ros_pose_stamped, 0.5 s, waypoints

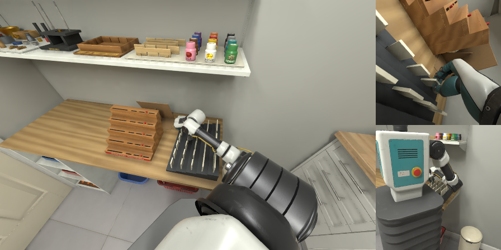R 480 -432 68, 25 -38 -89, 83 55 0, 2, tips 15 37 125, 24 55 125, 6 54 125, -10 40 66, -21 39 59. Base. Head -45 46. Camera 49 -62 686, 49 -49 -72, -70 -71 0
pose: {position: {x: 0.4798, y: -0.4317, z: 0.0675}, orientation: {x: 0.459, y: 0.857, z: -0.112, w: 0.204}}
gripper: {position: 0.0025}
thumb: {thumb_x: 0.0153, thumb_y: 0.0369, thumb_z: 0.1246}
index: {index_x: 0.0237, index_y: 0.0548, index_z: 0.1254}
middle: {middle_x: 0.0064, middle_y: 0.0540, middle_z: 0.1251}
ring: {ring_x: -0.0100, ring_y: 0.0403, ring_z: 0.0655}
little: {little_x: -0.0215, little_y: 0.0390, little_z: 0.0588}
base: {forward: 0.0000, left: 0.0000, turn_left: 0.000}
head: {pan: -0.781, tilt: 0.798}

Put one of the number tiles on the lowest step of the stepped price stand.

pose: {position: {x: 0.4877, y: -0.3824, z: 0.1223}, orientation: {x: 0.387, y: 0.892, z: -0.090, w: 0.213}}
gripper: {position: 0.0000}
thumb: {thumb_x: 0.0164, thumb_y: 0.0498, thumb_z: 0.1204}
index: {index_x: 0.0230, index_y: 0.0506, index_z: 0.1238}
middle: {middle_x: 0.0062, middle_y: 0.0476, middle_z: 0.1228}
ring: {ring_x: -0.0099, ring_y: 0.0403, ring_z: 0.0596}
little: {little_x: -0.0210, little_y: 0.0400, little_z: 0.0543}
base: {forward: 0.0001, left: 0.0000, turn_left: 0.000}
head: {pan: -0.779, tilt: 0.798}
